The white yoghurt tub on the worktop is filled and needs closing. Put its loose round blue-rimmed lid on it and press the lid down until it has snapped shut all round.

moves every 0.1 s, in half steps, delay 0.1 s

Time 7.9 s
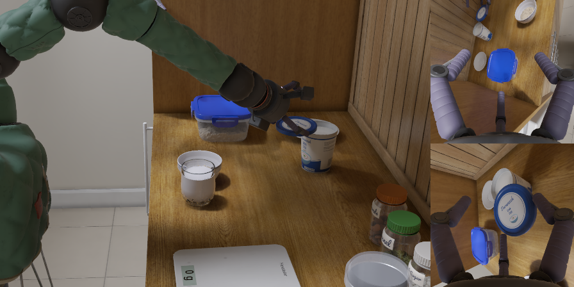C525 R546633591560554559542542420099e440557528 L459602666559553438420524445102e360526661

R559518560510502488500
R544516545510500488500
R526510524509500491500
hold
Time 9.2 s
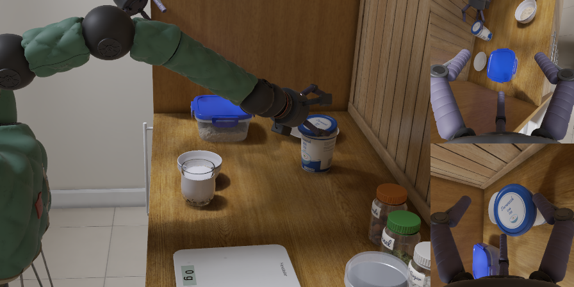C525 R560639605564544563545545423099e449572537 L459602666558553438420524445102e360526661

R507498510
R506498508496500505500
R506500508489500510500
R504502507485500515500
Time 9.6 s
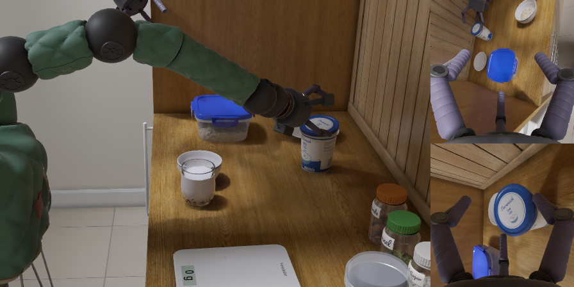C525 R562640606564544563545545423099e450573539 L459602666558553438420524445102e360526661

R503502505482500517500
R503502501485500515500
hold
R500500496496502505500
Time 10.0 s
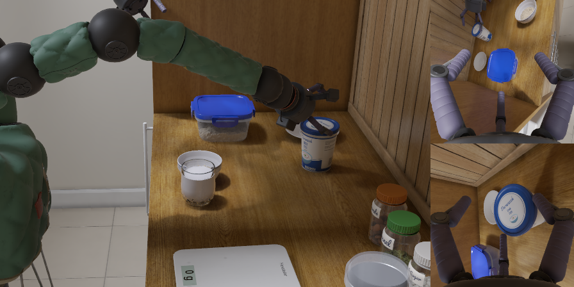C525 R563641608559555559542541419099e451574542 L459602666558553438420524445102e360526661

hold
hold
hold
R496498497500500500510
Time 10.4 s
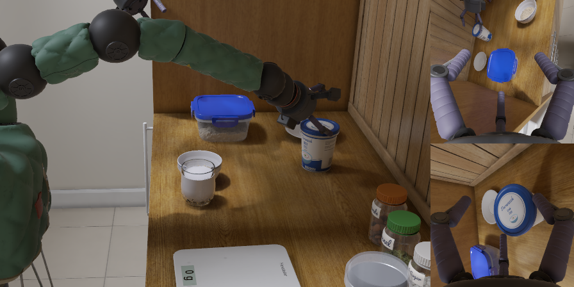C525 R563641608559557557541541418099e451574543 L459602666558553438420524445102e360526661

hold
R496496497
R496486497
R496472497500500500460
R496466497500500500460
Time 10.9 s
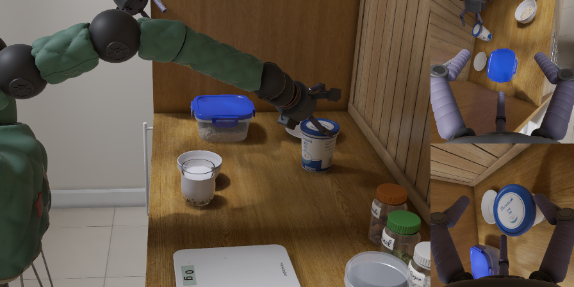C525 R563641608558557557540541418102e451574543 L459602666558553438420524445102e360526661

R499470498500500500460
R500482500
R501492502
R501502502500500500460
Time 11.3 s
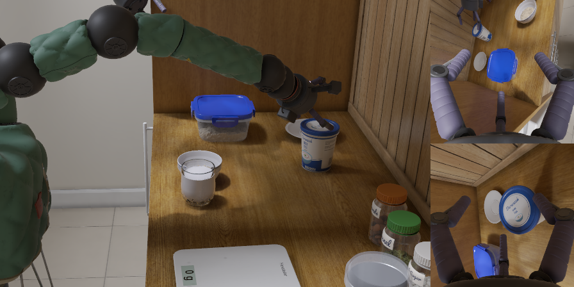C525 R563637608558557557540541418100e450572543 L459602666558553438420524445102e360526661

R500510500500500500460
R499518498502500499460
R499524498502500499460
R497528499500500500472
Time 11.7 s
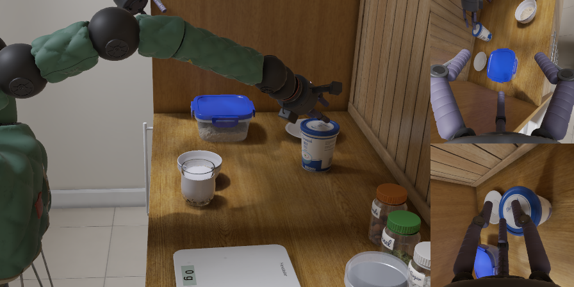C525 R563638608558557557541541418028e451574543 L459602666558553438420524445102e360526661

R497528499
R495528498
R493528499
R488534499
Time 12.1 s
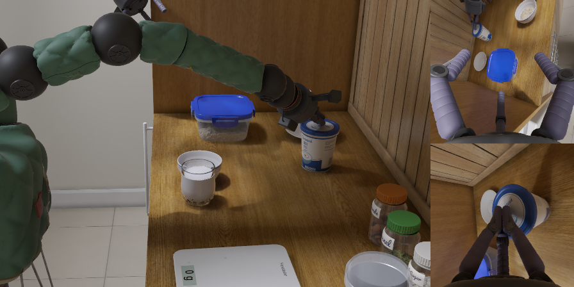C525 R564643609558557557541541418002e451576544 L459602666558553438420524445102e360526661

R487542500
R487546500499500503500
hold
hold
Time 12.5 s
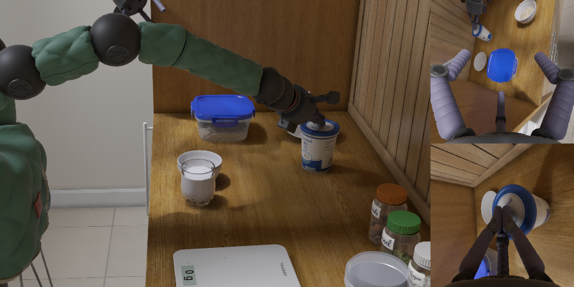C525 R563643609560555558541540418002e452577543 L458602666559553438420524445102e360526661

hold
hold
R493512499497498506514
R495478496497498506540
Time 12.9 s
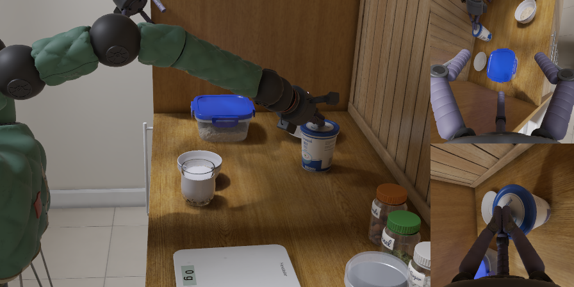C525 R563643609561554558541541419002e452577543 L458602666559553438420524445102e360526661

R489442488497498506540
R478404475497500504540
R455384454498500501540
R432394436500500500540
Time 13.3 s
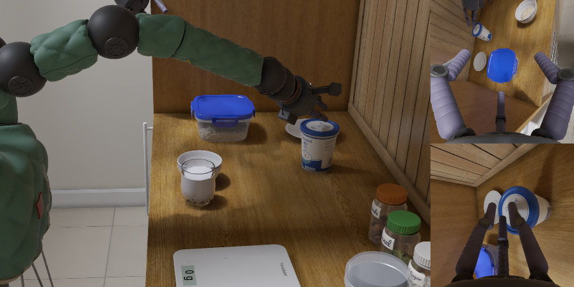C525 R562635607559557558541541418033e450572542 L459603666558553438420524445102e360526661

R417418419500500500540
R409438410500500500540
R415458416498500501528
R426470428
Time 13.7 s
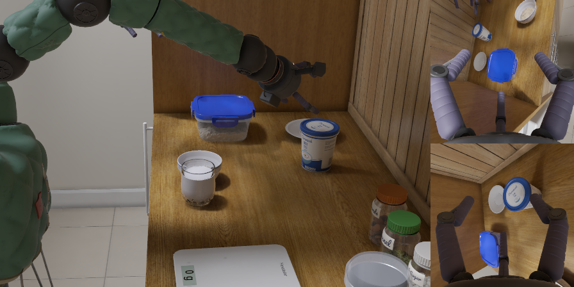C525 R552623597559557558541541418092e440555532 L458602666558553438420524445102e360526661

R450484452
hold
hold
hold
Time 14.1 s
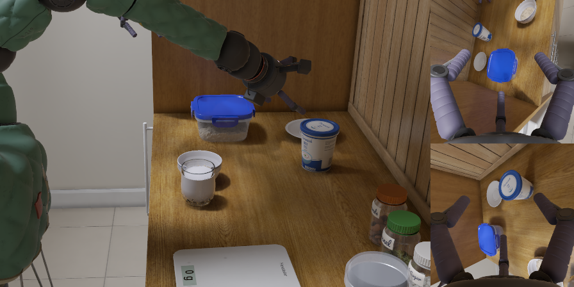C525 R542619588559557557540540418102e432546525 L458602666558553438420524445102e360526661

hold
hold
hold
hold
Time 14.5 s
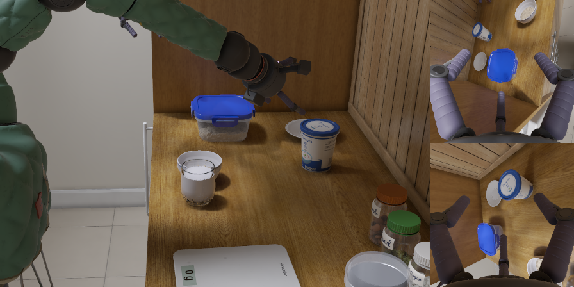C525 R542619588559557557540540418102e432546525 L459602666558553438420524445102e360526661

hold
hold
hold
hold
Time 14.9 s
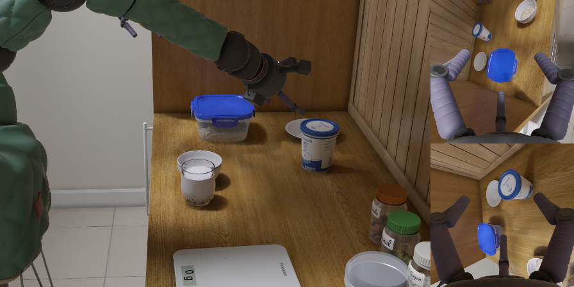C525 R542619588559557557540540418102e432546525 L459602666558553438420524445102e360526661

done
